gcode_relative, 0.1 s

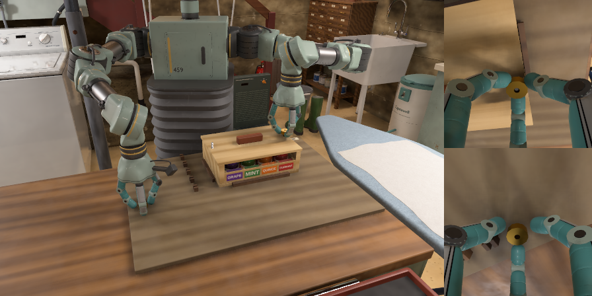R 624 -68 29, 0 0 -100, 77 -64 0, 34, tips 0 -25 147, 21 12 146, -22 13 146. L 353 325 113, 1 -2 -100, -65 76 -2, 19, tips 0 17 145, 16 -8 145, -15 -8 145. Base. Camera 1283 168 549, -88 -4 -47, -4 100 -1

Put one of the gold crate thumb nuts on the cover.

T1 G91 G1 X0.0 Y0.0 Z0.0 A0.0 B0.0 C0.0 S33.4
T1 M100 (thumb) 0.0 1.5 -0.2
T1 M100 (index) -1.8 -1.3 -0.2
T1 M100 (middle) 1.6 -1.2 -0.1
T2 G91 G1 X0.0 Y0.0 Z0.0 A0.0 B0.0 C0.0 S3.8
